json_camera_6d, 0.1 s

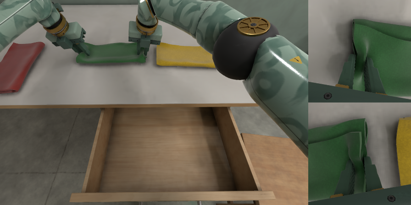R -48 -208 574, -18 32 93, 98 4 18, 17. L -283 -203 568, 17 30 94, 99 -6 -16, 16. Base. Head 0 54. Camera 1164, 0 -58 -81
{"right": {"position": [-0.048, -0.208, 0.574], "rotation": [-0.016, -0.947, 0.322, 0.983, 0.044, 0.178], "gripper": 0.017}, "left": {"position": [-0.283, -0.203, 0.568], "rotation": [-0.013, -0.951, 0.310, 0.985, -0.065, -0.158], "gripper": 0.016}, "base": [0.000, 0.000, 0.000], "head": [-0.001, 0.948]}

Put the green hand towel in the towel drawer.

{"right": {"position": [-0.046, -0.207, 0.576], "rotation": [-0.010, -0.946, 0.324, 0.985, 0.047, 0.165], "gripper": 0.010}, "left": {"position": [-0.286, -0.202, 0.571], "rotation": [-0.013, -0.948, 0.319, 0.986, -0.064, -0.151], "gripper": 0.010}, "base": [0.000, 0.000, 0.000], "head": [-0.001, 0.950]}
